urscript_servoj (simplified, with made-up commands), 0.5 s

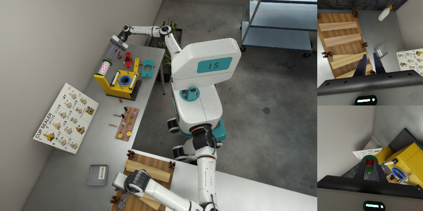R joints 90 85 -94 61 -18 67 -135, 536 -523 225, 68 64 -34, -64 31 -70, 29. L joints 130 74 -99 109 -87 90 -85, 484 379 308, 51 0 -86, 75 -50 44, 25. Torso joints 255. Base. Camera 231 449 1209, 1 -46 -89, -98 16 -9
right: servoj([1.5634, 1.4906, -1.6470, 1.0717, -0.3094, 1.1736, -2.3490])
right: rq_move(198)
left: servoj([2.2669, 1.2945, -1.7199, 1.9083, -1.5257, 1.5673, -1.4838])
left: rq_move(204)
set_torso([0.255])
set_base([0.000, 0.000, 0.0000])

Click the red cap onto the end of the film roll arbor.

right: servoj([1.5606, 1.4878, -1.6381, 1.1570, -0.3285, 1.0964, -2.3135])
right: rq_move(255)
left: servoj([2.2618, 1.2963, -1.7229, 1.9004, -1.5265, 1.5615, -1.4922])
set_base([0.000, 0.000, -0.0011])
